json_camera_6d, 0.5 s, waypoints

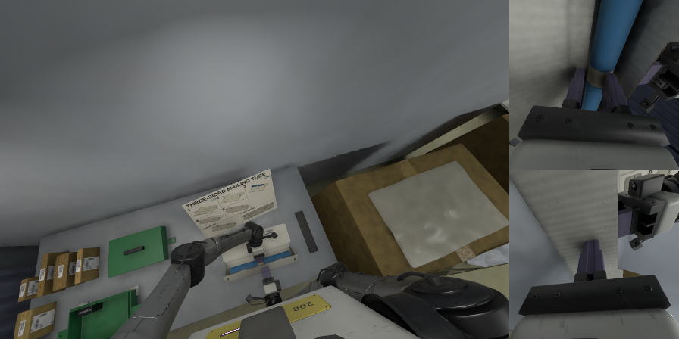R 53 489 821, -22 -61 76, -12 -76 -64, 0. L 24 442 858, 18 90 40, 19 36 -91, 30. Base. Camera 1000, 0 -38 -93
{"right": {"position": [0.053, 0.489, 0.821], "rotation": [-0.967, 0.236, -0.095, -0.121, -0.755, -0.644], "gripper": 0.000}, "left": {"position": [0.024, 0.442, 0.858], "rotation": [0.966, -0.236, 0.103, 0.186, 0.364, -0.913], "gripper": 0.030}, "base": [0.000, 0.000, 0.000]}

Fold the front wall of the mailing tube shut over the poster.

{"right": {"position": [0.053, 0.488, 0.821], "rotation": [-0.967, 0.236, -0.095, -0.121, -0.755, -0.644], "gripper": 0.000}, "left": {"position": [0.020, 0.423, 0.857], "rotation": [0.966, -0.238, 0.103, 0.205, 0.459, -0.864], "gripper": 0.070}, "base": [0.000, 0.000, 0.000]}
